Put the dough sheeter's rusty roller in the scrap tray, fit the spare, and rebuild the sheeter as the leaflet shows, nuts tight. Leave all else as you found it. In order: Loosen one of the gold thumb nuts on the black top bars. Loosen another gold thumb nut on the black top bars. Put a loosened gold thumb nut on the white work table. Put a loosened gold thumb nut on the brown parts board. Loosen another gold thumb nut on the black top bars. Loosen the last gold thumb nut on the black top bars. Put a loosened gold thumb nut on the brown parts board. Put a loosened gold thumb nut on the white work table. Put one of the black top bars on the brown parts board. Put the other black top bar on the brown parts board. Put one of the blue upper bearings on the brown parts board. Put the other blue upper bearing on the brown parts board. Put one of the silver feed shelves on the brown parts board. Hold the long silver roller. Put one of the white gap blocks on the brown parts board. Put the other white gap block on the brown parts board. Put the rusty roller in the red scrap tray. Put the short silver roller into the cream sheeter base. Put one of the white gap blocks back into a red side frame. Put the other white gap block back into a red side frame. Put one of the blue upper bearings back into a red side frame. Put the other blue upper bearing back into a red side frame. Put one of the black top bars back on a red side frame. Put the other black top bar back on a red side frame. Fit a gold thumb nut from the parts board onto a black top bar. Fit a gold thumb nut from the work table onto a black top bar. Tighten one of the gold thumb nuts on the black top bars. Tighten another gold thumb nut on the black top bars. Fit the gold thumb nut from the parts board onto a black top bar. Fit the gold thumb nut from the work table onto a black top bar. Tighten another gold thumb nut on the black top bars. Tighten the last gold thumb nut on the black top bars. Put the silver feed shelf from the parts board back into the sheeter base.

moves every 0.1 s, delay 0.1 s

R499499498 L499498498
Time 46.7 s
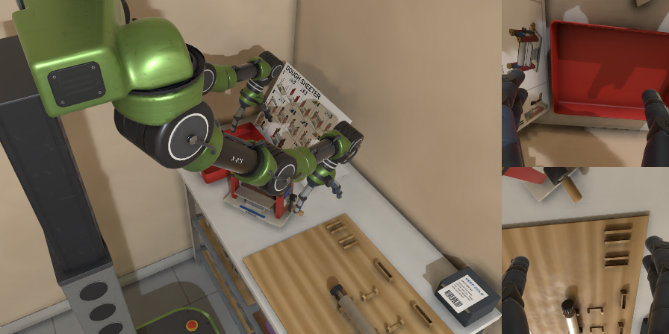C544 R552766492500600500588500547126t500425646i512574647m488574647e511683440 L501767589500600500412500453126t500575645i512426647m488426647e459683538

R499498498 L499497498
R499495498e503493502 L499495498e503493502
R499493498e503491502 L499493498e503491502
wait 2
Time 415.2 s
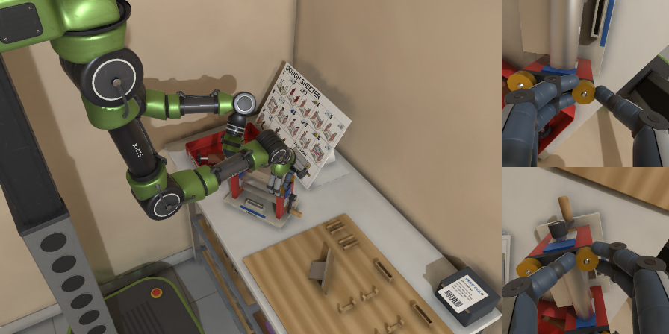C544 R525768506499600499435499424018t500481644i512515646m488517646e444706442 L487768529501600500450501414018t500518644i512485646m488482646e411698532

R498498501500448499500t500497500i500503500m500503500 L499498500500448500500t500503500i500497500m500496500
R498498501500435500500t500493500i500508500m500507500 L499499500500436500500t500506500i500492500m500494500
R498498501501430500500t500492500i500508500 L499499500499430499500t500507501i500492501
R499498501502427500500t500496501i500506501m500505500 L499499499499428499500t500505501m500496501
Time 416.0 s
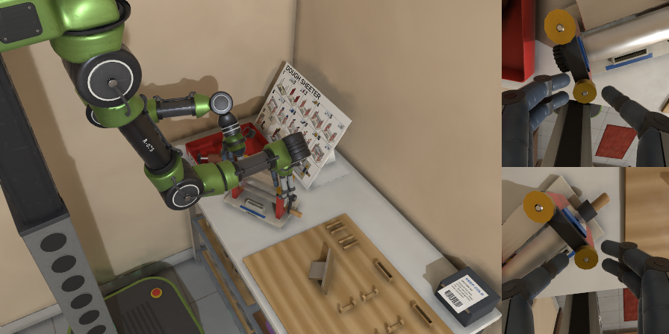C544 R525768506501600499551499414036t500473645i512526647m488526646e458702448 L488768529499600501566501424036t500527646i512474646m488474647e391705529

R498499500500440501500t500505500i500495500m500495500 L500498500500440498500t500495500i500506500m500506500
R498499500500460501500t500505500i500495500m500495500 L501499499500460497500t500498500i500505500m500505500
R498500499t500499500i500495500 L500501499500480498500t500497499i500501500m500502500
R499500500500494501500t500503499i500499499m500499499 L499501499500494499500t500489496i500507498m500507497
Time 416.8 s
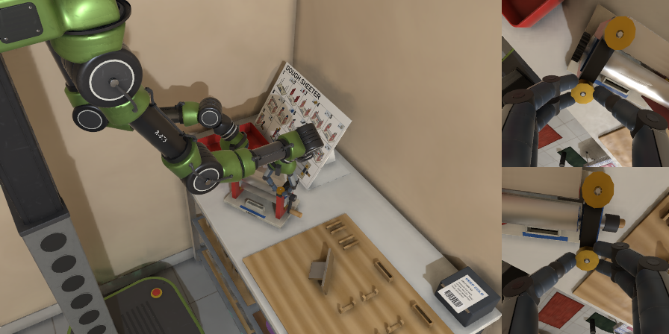C544 R524768506500600500593500463018t500482645i512517646m488517646e467698455 L488768529500600500598500480016t500517644i512484645m488483646e384706527

R500499500501569500500t500513495i500492498m500490497 L498499499500569500500t500482493i500512496m500513496
R500499500501572500500t500515494i500491497m500489496 L498499499499572499500t500479491i500513495m500514495
R500499500501573500500t500517492i500490496m500488495 L498499499499574499500t500479490i500514495m500515494
R499499500501573499500t500518492i500490496m500487495 L498499500498574500500i500513495m500514494
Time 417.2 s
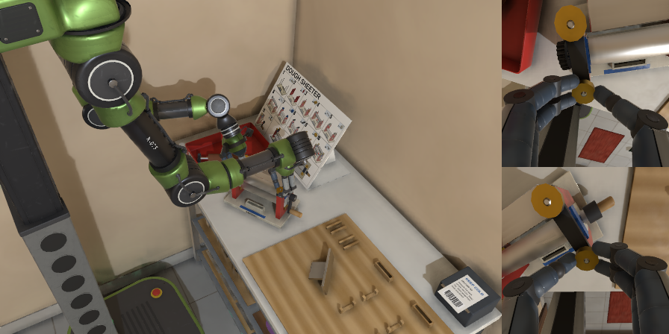C544 R525768506500600499547499412016t500482645i512516645m488516646e458702448 L488768529499600501562502421015t500517644i512485645m488484646e392705529

R499499499500573499500i500489496 L498499500499574500500t500480491
R499499499501571499500 L498499501499571501500
R499499499501567499500t500515494i500491497m500489496 L498498501499567501500t500484493i500510496m500511496
R499498500501548498500t500506498i500497499m500496499 L498497501499549501500t500494498i500504499m500504499
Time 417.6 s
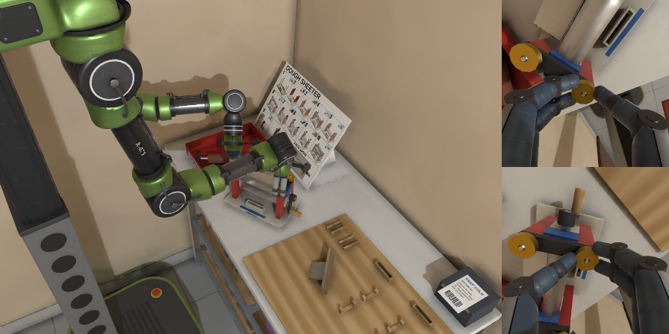C544 R525768506499600498469498405016t500483644i512515645m488516646e447705443 L487768528501600501486501401015t500517644i512485645m488484645e404701531

R499497500501525498500t500499500i500501500m500501500 L499497501499526501500t500501500i500499500m500499500
R498497500501493499500t500498500i500502500m500502500 L499497501499493501500t500502500i500498500m500498500
R498497500500465499500t500497500i500503500m500503500 L499497500500465501500t500502500i500497500m500497500
R498498500500445499500t500497500i500504500m500504500 L499498500500445500500t500503500i500496500m500496500
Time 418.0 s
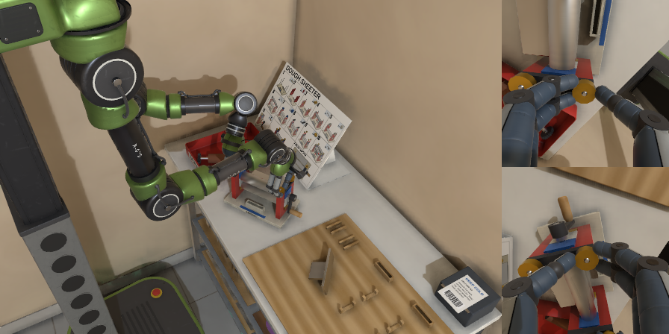C544 R525768506499600500437499423020t500481645i512517646m488517646e444706442 L487768529500600500451500413019t500519645i512484646m488482646e411698532

R499498501500434499500t500493500i500507500m500508500 L499499499500434500500t500506500i500492500m500493500
R499499501501429500500t500492500i500507500 L499499500500429499500t500508501i500493501m500493501
R500498502501427500500i500505501 L499499500499427499500t500505501i500494501
R499498501502426501500t500498501i500503501 L499499500499427499500
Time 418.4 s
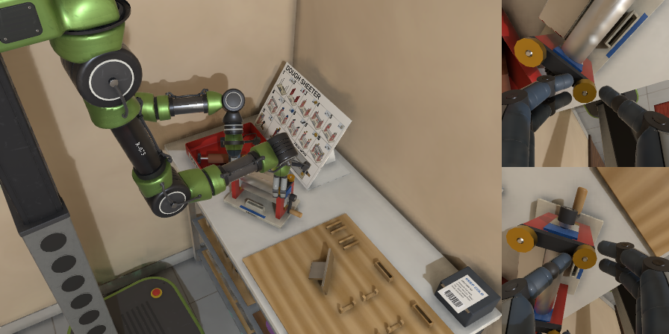C544 R524768506500600498497498400033t500474645i512523646m488524646e450705444 L488768529500600501515501401031t500525645i512477646m488476646e400702531

R499498500501426501500i500500501m500499501 L499499500499427499500t500498500i500501500m500502500
R499498500501428501500t500510500i500491500m500491500 L499499499500429499500t500490500i500507500m500505500
R499498500500430501500t500502500i500499500m500499500 L500499499500431498500t500489500i500510500m500505500
R498499500500444501500t500511497i500492498m500493498 L501499499500444498500t500495500i500504500m500505500
